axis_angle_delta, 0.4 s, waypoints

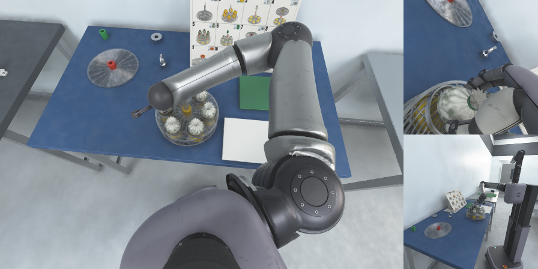R 472 -40 109, 0 0 -100, 99 -15 0, 41, tips 14 10 104, 20 64 106, 5 64 105, -8 36 47. Base. Head -24 67. Camera 104 -25 643, 36 -16 -92, -41 -91 0

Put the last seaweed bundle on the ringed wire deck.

position: 0.0 -0.1 -1.0; gripper: 4.5; thumb: 0.0 -0.3 0.0; index: 0.0 0.3 0.0; middle: 0.0 0.3 0.0; ring: 0.0 0.0 0.0
base: 0.0 0.0 0.0
